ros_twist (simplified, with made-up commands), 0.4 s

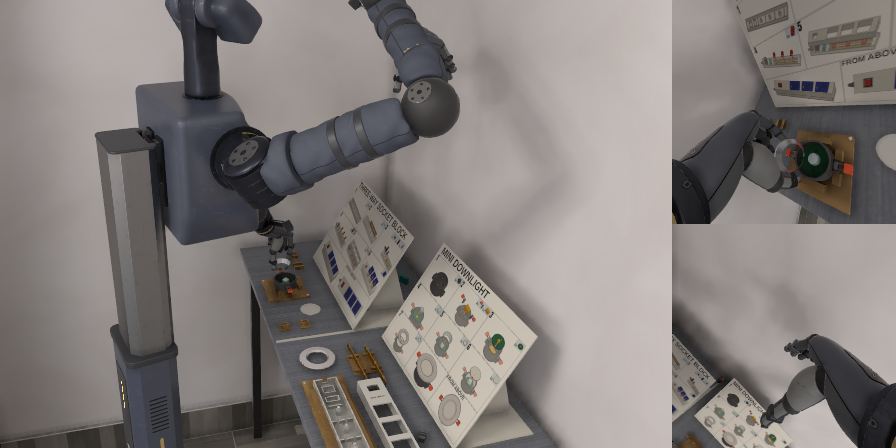R 475 -145 695, 15 1 -99, 99 6 15, 96, tips 15 -12 123, 21 106 124, 4 106 125, -13 107 122, -28 104 102. L 360 271 87, 1 0 -100, -89 -46 -1, 35, tips 15 -11 125, 15 -78 126, 6 -44 69, -10 -41 61, -21 -40 55. Base. Camera -387 -1243 1006, 47 77 -43, 86 -51 4

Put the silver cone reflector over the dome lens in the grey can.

right_twist: {linear: {x: 0.000, y: 0.000, z: 0.000}, angular: {x: 0.00, y: 0.00, z: 0.00}}
right_gripper: {position: 0.096}
right_thumb: {thumb_x: 0.000, thumb_y: 0.000, thumb_z: 0.000}
right_index: {index_x: 0.000, index_y: 0.000, index_z: 0.000}
right_middle: {middle_x: 0.000, middle_y: 0.000, middle_z: 0.000}
right_ring: {ring_x: 0.000, ring_y: 0.000, ring_z: 0.000}
right_little: {little_x: 0.000, little_y: 0.000, little_z: 0.000}
left_twist: {linear: {x: -0.003, y: -0.017, z: -0.002}, angular: {x: -0.01, y: -0.01, z: -0.04}}
left_gripper: {position: 0.020}
left_thumb: {thumb_x: 0.000, thumb_y: 0.000, thumb_z: 0.000}
left_index: {index_x: 0.000, index_y: 0.000, index_z: 0.000}
left_middle: {middle_x: 0.000, middle_y: 0.000, middle_z: 0.000}
left_ring: {ring_x: 0.000, ring_y: 0.000, ring_z: 0.000}
left_little: {little_x: 0.000, little_y: 0.000, little_z: 0.000}
cmd_vel: {linear: {x: 0.000, y: 0.000}, angular: {z: 0.000}}
